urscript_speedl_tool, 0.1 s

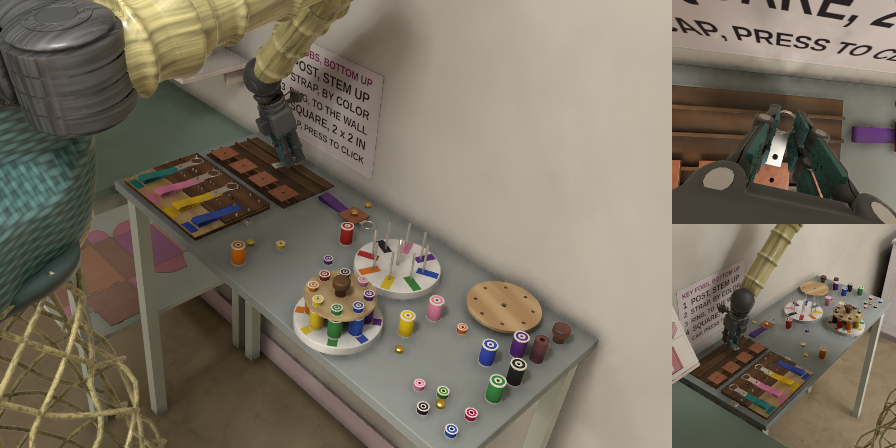R -48 845 1501, 30 94 17, 52 -1 -85, 20. Base. Camera 905, 4 57 82, 100 -7 0

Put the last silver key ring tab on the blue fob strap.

speedl(in_tool([-0.185, 0.113, -0.098, 0.12, -0.06, -0.30]), a=5)
rq_move(214)
set_base([0.000, 0.000, 0.00])
